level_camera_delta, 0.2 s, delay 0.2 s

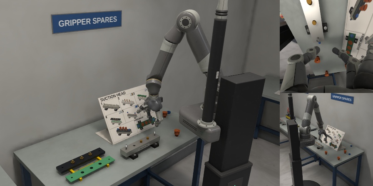R 111 812 1575, 5 99 16, -57 -10 81, 39, tips 0 -33 176, 30 125 157, 0 30 178, -30 125 157. Base. Camera 1799, 1 37 93, 100 -3 0

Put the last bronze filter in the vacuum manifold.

R552484583497515505501t500500500i500499501m500500500r500499501 B500500500
